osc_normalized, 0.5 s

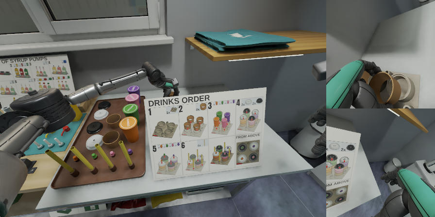R 426 -284 235, 0 0 -100, 89 -46 0, 96, tips 15 -12 123, 21 106 124, 4 106 125, -13 107 122, -28 104 102. L 650 135 109, 0 0 -100, -91 42 0, 65, tips 16 -7 124, 24 -88 125, 6 -87 125, -10 -41 64, -21 -39 58. Base. Camera 152 24 483, 73 23 -64, 27 -96 -4

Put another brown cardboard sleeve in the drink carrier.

[0.000, 0.000, 0.000, 0.000, 0.000, 0.000, -1.00, 0.000, 0.000, 0.000, 0.000, 0.000, 0.000, 0.000, 0.000, 0.000, 0.000, 0.000, 0.000, 0.000, 0.000, 0.000, 0.018, -0.110, -0.083, 0.000, 0.000, 0.000, -0.28, 0.000, 0.000, 0.000, 0.000, 0.000, 0.000, 0.000, 0.000, 0.000, 0.000, 0.000, 0.000, 0.000, 0.000, 0.000, 0.000, 0.000, 0.000]
